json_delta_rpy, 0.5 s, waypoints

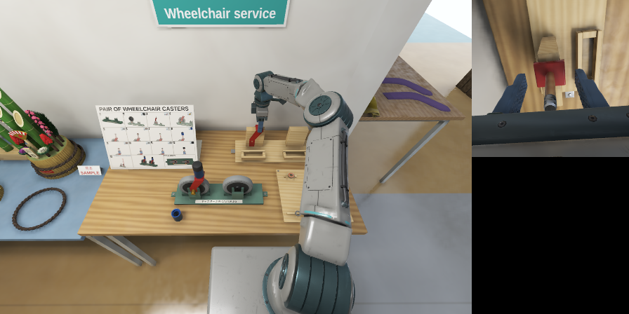R 729 38 141, 0 0 -100, -100 1 0, 62. Base. Head 0 51. Camera 0 150 799, 63 0 -78, 0 -100 0

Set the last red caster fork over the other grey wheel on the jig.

{"arm": {"position": {"x": -0.3, "y": 0.6, "z": -18.3}, "rotation": {"roll": 0.0, "pitch": -0.1, "yaw": 0.0}}}
